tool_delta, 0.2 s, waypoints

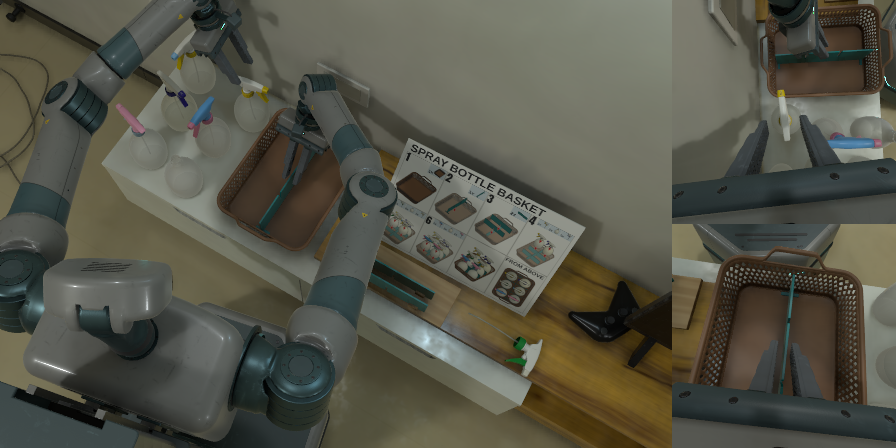R -97 1630 725, -26 87 -42, -85 0 53, 20. L -212 1461 921, 28 95 -13, -42 0 -91, 51. Base. Camera 1687, 1 94 34, 100 -1 0

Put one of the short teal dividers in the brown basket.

R572401496476501540500 L501501500501500500500 B500500500
